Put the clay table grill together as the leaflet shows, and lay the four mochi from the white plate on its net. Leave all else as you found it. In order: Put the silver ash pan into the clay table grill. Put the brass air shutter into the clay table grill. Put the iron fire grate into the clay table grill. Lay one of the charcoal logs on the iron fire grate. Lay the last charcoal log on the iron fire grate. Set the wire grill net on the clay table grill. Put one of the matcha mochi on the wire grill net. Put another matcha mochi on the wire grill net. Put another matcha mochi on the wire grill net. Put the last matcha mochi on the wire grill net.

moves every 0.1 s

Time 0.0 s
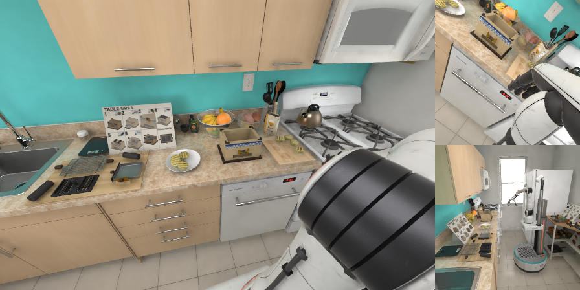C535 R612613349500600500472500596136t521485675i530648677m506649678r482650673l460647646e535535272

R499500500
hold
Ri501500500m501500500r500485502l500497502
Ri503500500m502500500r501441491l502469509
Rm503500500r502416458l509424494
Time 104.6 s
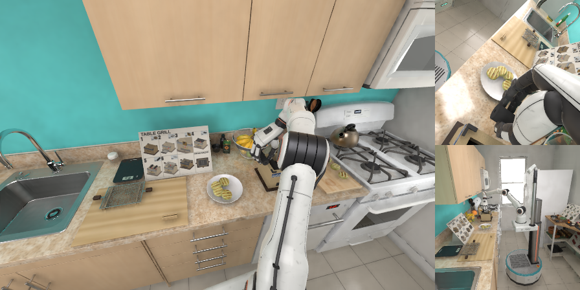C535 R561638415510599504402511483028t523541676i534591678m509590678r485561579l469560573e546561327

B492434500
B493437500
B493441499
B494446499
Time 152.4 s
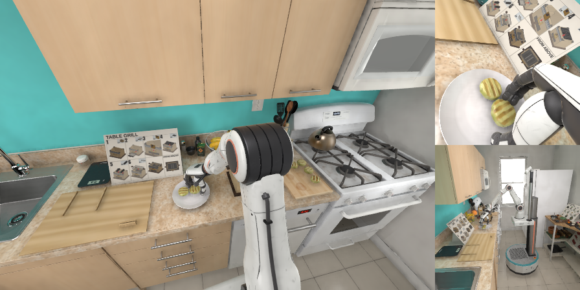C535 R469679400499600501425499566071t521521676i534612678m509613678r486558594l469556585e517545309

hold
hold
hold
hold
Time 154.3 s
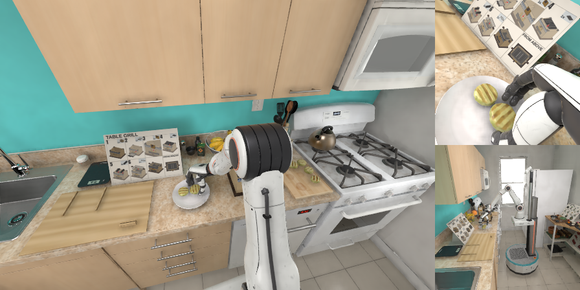C535 R468680401483598493435494576066t521523677i534610678m509610677r486557594l470556584e519547312

R500506498
Rm500500501
hold
R500502499
Rt500502500i500497500m500497500
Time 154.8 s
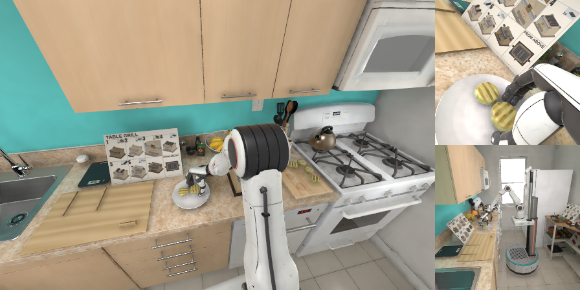C535 R468681401484598492435496576066t521523676i534610678m509611678r486557594l470556585e518548314

R500501499501500501500t500508500i500491500m500492500
Rt500512500i500487500m500487500
Ri500487500m500487500
Rt500511500i500487500m500487500
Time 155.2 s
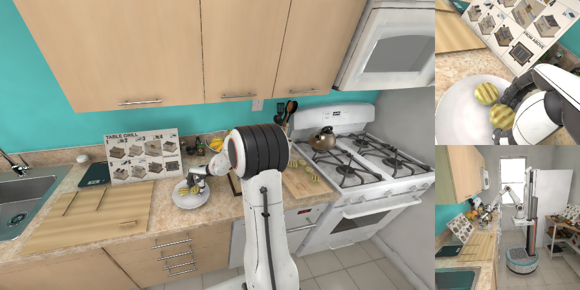C535 R467681401484598492435495576049t522529677i534599679m509600679r486557594l470556585e518548314

Rt500511500i500487499m500486499
Rt500512500i500492499m500492499
Rt500502499i499496499m500497499
R501502498t500506498i499495499m500496498r500500498l500500499
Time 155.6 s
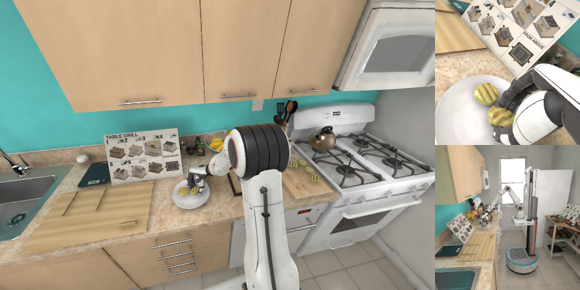C535 R467681401483598493435495576037t522533678i534590678m509592679r486557594l470556585e519548313

Rt500506498r500500496l500500497
Rm500495499l500500496
Rr500501497
Rr500501498
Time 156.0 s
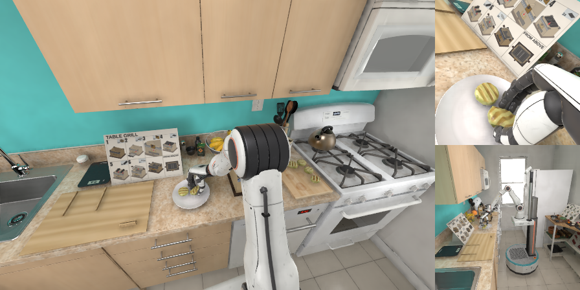C535 R467681401483598493435495576035t522533677i534588678m509590678r486558589l469556581e519548313

Rl501501499
hold
Rr500500499
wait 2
R501501499
R501498499
R502494499
R503487500
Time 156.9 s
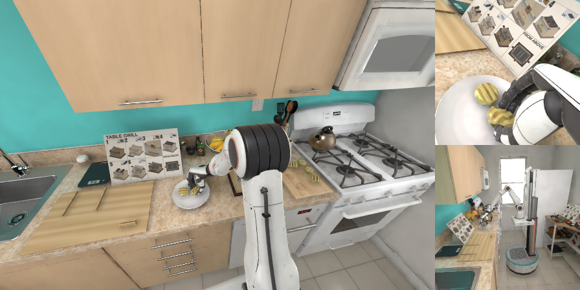C535 R468680401483598493435495576033t521535676i534587678m509590678r486558588l470557580e519547313

R504480501
R504478501
R504480501
R502488500
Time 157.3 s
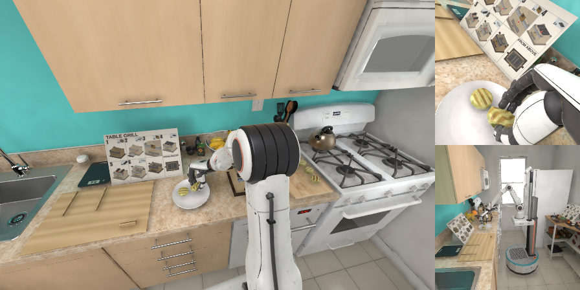C535 R469672402483598493435494576032t521535676i534587678m509589678r486558588l470557580e520545308

hold
hold
R501500499
R502498499
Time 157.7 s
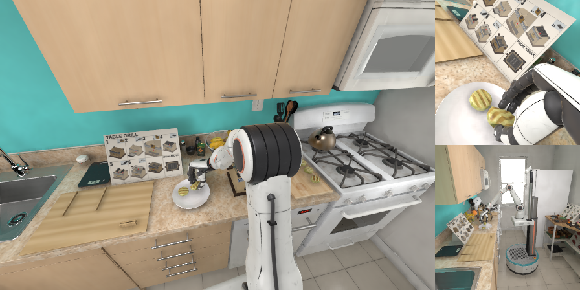C535 R469671402483598493435494576032t522535676i534587678m509589678r486558588l470557580e521544308

R507489501
R512477504500500499500
R518465507
R522459508500500499500
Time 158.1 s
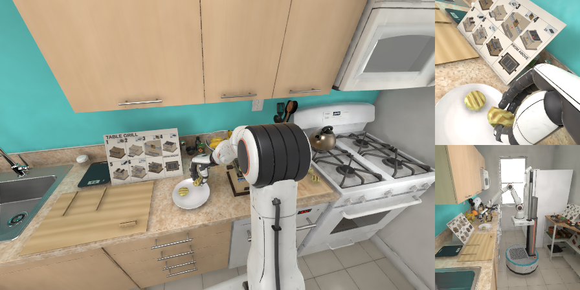C535 R474663403484598493435495576031t522536676i534587678m509589678r486558588l470557580e523542304

R524456508501500499500
R525456509500500498500
R525456509500500498500
R527457510500500498500
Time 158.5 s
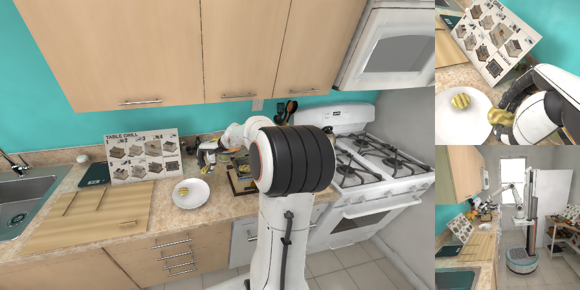C535 R484644407486599494435495576031t522536676i534587678m509589678r486558588l470557580e526539296

R532463512
R538471514500500498500
R543483516
R546493517500500499500
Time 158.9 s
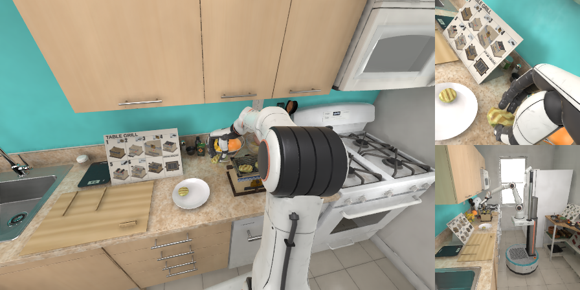C535 R500632414488599495435496576030t522536676i534587678m509589678r486558588l470557580e529540297

R547500518500500499500
R547503518500500498500
R547506517501500498500
R545508516501500498500
